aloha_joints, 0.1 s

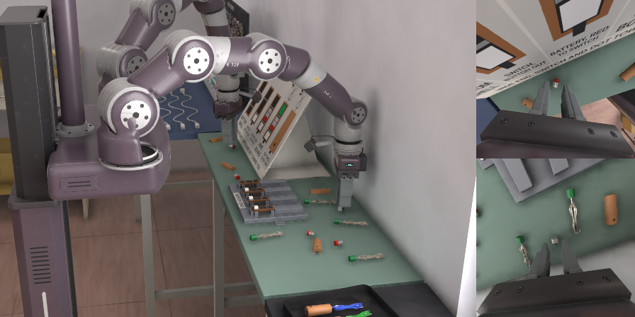R joints -13 53 29 47 0 50 25, 569 -73 34, 0 0 -100, 21 98 0, 25. L joints 37 41 15 104 5 17 103, 374 414 33, 4 0 -100, -57 -82 -2, 26. Torso joints 702. Base. Camera 34 -1517 722, 17 92 -36, 98 -18 0
[0.639, 0.724, 0.266, 1.822, 0.090, 0.300, 1.805, 0.27, -0.222, 0.933, 0.514, 0.819, 0.002, 0.872, 0.435, 0.27, 0.702, 0.000, 0.000, 0.000]

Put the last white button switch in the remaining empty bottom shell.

[0.639, 0.724, 0.266, 1.822, 0.090, 0.300, 1.806, 0.27, -0.222, 0.937, 0.515, 0.817, 0.002, 0.868, 0.435, 0.27, 0.702, 0.000, 0.000, 0.000]
